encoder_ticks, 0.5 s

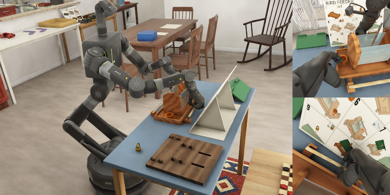R joints 65 18 -54 60 40 -83 46, 623 -168 35, -30 8 -95, 92 -26 -31, 0, tips 17 37 105, 19 56 108, 6 45 63, -10 42 56, -22 41 51. L joints 32 21 -36 109 33 -70 51, 487 16 68, -5 -53 -85, -100 9 0, 55, tips 15 -12 125, 24 -81 126, 6 -82 125, -10 -40 66, -21 -39 60. Torso joints 272. Base. Camera 740 -1654 860, -24 86 -44, 97 23 -8
2788,2257,1435,2726,2503,1100,2571,0,17,37,105,19,56,108,6,45,63,-10,42,56,-22,41,51,2411,2289,1634,3285,2420,1256,2630,55,15,-12,125,24,-81,126,6,-82,125,-10,-40,66,-21,-39,60,272,0,0,2048

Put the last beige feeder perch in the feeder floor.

2785,2256,1434,2721,2500,1107,2569,0,18,42,103,19,51,105,6,45,63,-10,43,56,-21,41,51,2410,2289,1634,3285,2420,1257,2630,55,15,-12,125,24,-82,126,6,-82,125,-10,-40,65,-21,-39,60,272,0,0,2048
